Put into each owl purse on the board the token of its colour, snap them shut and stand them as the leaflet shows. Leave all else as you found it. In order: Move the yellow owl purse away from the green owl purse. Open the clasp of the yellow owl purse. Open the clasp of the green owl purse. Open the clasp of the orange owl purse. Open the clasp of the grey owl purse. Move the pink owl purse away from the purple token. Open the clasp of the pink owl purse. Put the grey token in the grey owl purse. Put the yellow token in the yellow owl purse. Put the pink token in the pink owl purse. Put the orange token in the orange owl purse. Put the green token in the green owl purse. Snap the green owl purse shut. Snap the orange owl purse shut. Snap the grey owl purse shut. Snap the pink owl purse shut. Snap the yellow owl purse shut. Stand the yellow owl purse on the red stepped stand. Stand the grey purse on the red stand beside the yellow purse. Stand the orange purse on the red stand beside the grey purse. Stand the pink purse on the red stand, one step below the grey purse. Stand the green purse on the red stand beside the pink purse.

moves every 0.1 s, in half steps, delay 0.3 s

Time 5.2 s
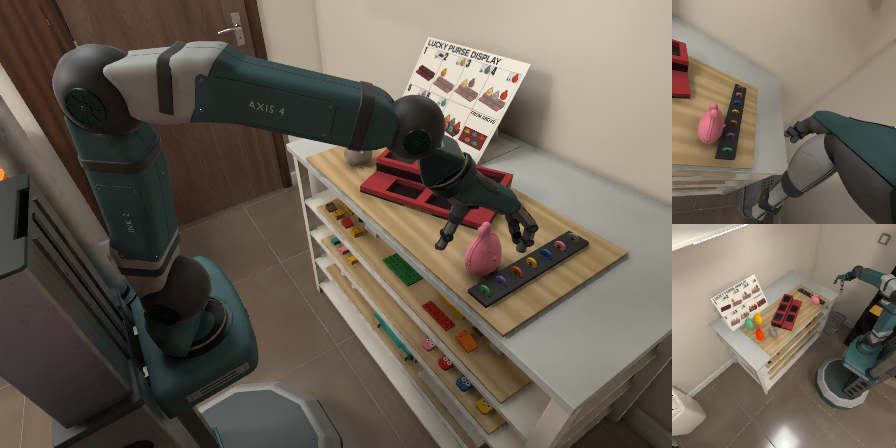C539 R547602362500600501600500496096t515488623i521606624m504606625e431533361

hold
R500496500
R500488500e500488500
R500478500e500476500
R500468500e500464500
R500458500e500460500
R500446500e498456501
R500446500e498456501
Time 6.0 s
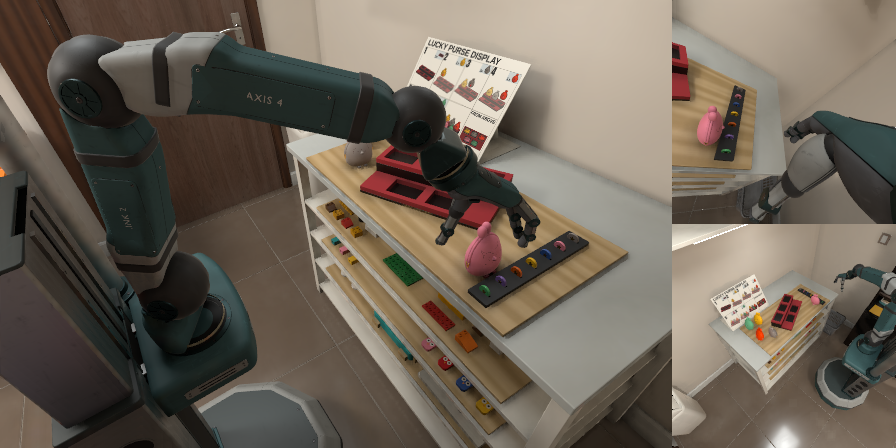C539 R547598362500600501600500496096t515488623i521606624m504606625e431528361

R500452500e500456500
R500456500e500456500
R500456500e500456500
R500456500e500456500
R500460500e500456500
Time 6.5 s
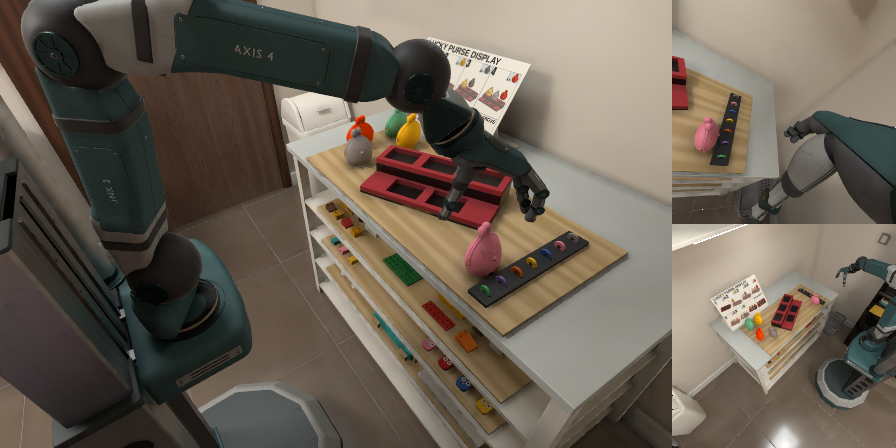C539 R547585362500600501600500496096t515488623i521606624m504606625e431517361

R500458500e500456500
R500456500e500456500
R500454500e500456500
R500456500e500456500
R500458500e500456500
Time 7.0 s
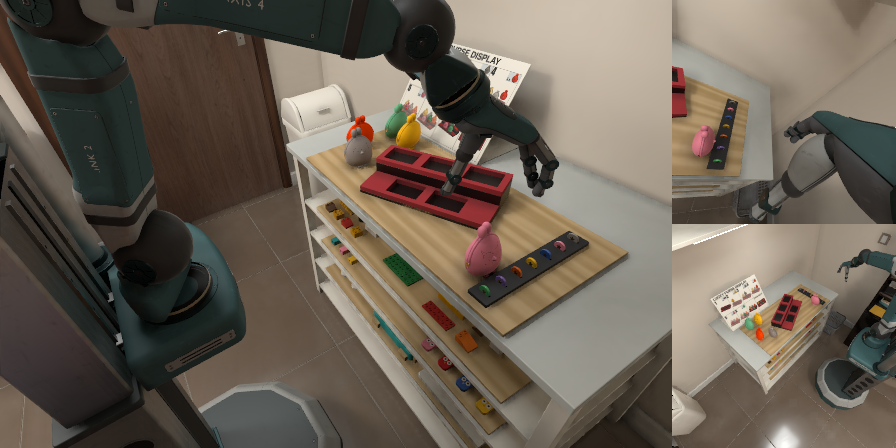C539 R547574362500600501600500496096t515488623i521606624m504606625e431506361

R500456500e500456500
R500456500e500456500
R500456500e500456500
R500458500e500456500
R500460500e500456500
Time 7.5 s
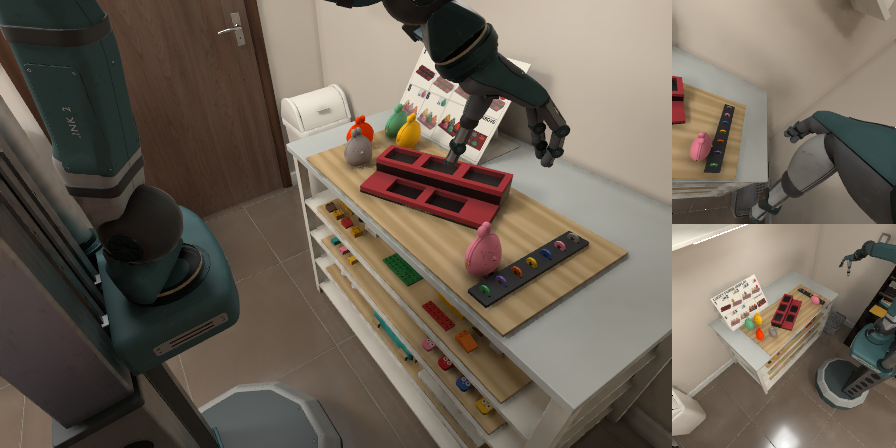C539 R547562362500600501600500496096t515488623i521606624m504606625e431494361

R500466500e502456499
R500476500e502464499
R500488500e502480499
hold
hold
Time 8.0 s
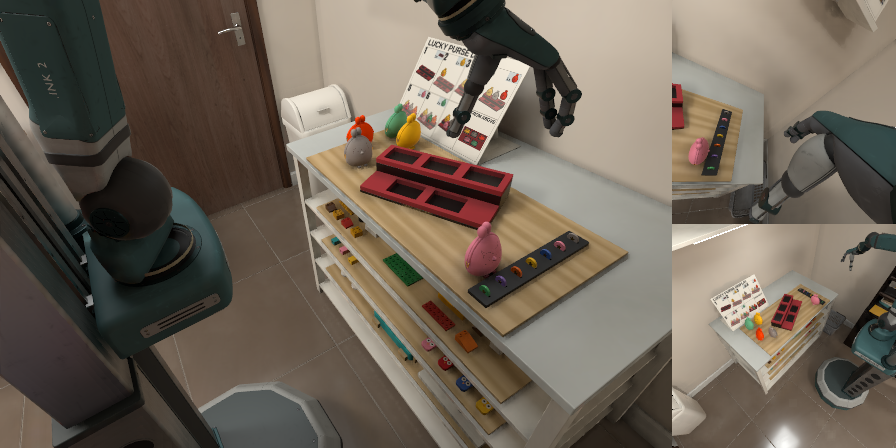C539 R547553362500600501600500496096t515488623i521606624m504606625e431483361

hold
B500500505
B500500516
B500500531
B500500545
B500500557
R501500502 B500500566
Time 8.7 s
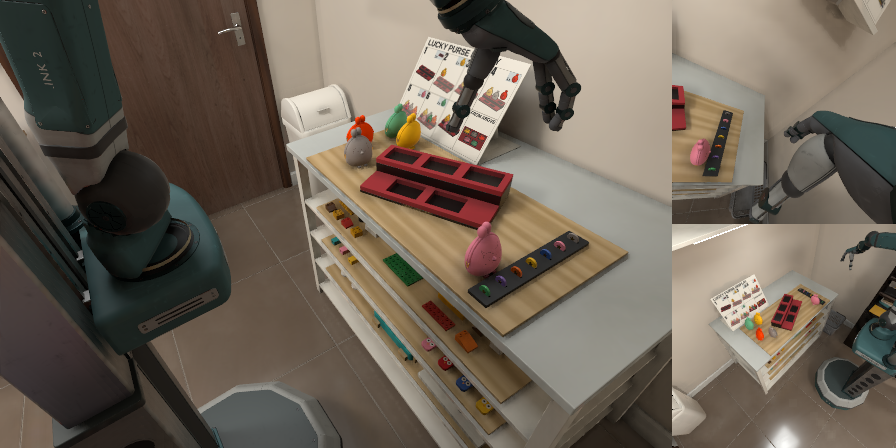C539 R547552366500600501600500499096t515488623i521606624m504606625e431482362

R499500503 B500500573
B500500577
B500500577
R500498500 B500500574
B500500568
